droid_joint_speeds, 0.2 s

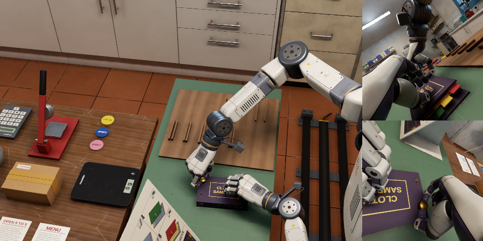R joints 88 51 -117 93 108 -27 -31, 555 -205 24, 0 0 -100, 52 85 0, 7, tips 17 32 106, 19 61 107, 7 45 63, -10 41 57, -22 41 51. L joints 17 4 -72 102 -51 -54 67, 443 -180 50, 63 -30 -71, -64 31 -70, 14, tips 15 -33 124, 21 -62 126, 4 -62 125, -12 -63 122, -28 -65 109. Torso joints 687. Base. Camera 378 762 1304, 17 -69 -71, -98 -20 -4

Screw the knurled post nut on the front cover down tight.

[0.52, -0.14, -0.77, 0.29, -1.11, 0.55, 1.92, 1.00, 0.000, 0.000, 0.000, 0.000, 0.000, 0.000, 0.000, 0.000, 0.000, 0.002, 0.007, -0.007, -0.003, 0.008, -0.002, 0.00, 0.00, 0.00, -0.01, -0.01, 0.00, 0.01, 0.60, 0.000, 0.000, 0.000, 0.000, 0.000, 0.000, 0.000, 0.000, 0.000, 0.000, 0.000, 0.000, 0.000, 0.000, 0.000, 0.003, 0.000, 0.000, 0.00]
